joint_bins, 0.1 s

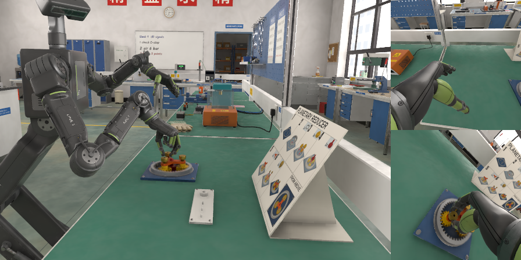R joints 25 24 -37 126 8 -104 50, 435 -133 67, 1 1 -100, 99 -13 1, 15, tips 8 30 123, 25 61 125, 6 60 124, -10 43 56, -22 42 51. L joints 22 69 0 127 74 -73 62, 438 273 253, 12 -53 -84, -98 -22 -1, 96, tips 15 12 123, 21 -106 124, 4 -106 125, -13 -107 122, -28 -104 102. Torso joints 404. Base. Camera 399 -1332 399, 11 97 -20, 99 -11 2

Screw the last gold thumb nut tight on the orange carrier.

128 128 128 128 128 128 128 54 128 127 128 128 131 128 128 130 128 128 128 128 128 128 128 128 128 128 128 128 128 128 255 128 128 128 128 128 128 128 128 128 128 128 128 128 128 128 128 128 128 128
